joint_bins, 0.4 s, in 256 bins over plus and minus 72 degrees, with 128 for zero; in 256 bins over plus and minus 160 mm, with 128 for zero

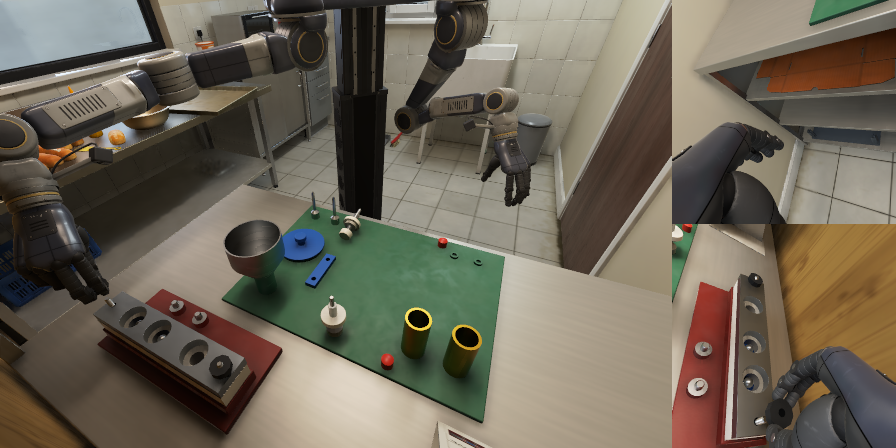R joints 74 85 -88 29 120 -70 -70, 476 -654 958, 1 -2 -100, 95 31 0, 22, tips 14 29 124, 23 65 125, 6 66 125, -10 44 55, -22 42 51. L joints 18 -23 10 130 18 -78 -25, 302 269 833, -9 0 -100, -100 0 9, 96, tips 15 12 123, 21 -106 124, 4 -106 125, -13 -107 122, -28 -104 102. Torso joints 590. Base. Camera 898 -341 1321, -76 17 -63, 26 96 -6

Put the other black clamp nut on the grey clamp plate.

128 127 128 127 127 129 127 18 128 128 128 128 128 128 128 128 128 128 128 128 128 128 128 128 128 128 128 128 128 128 255 128 128 128 128 128 128 128 128 128 128 128 128 128 128 128 128 128 128 128
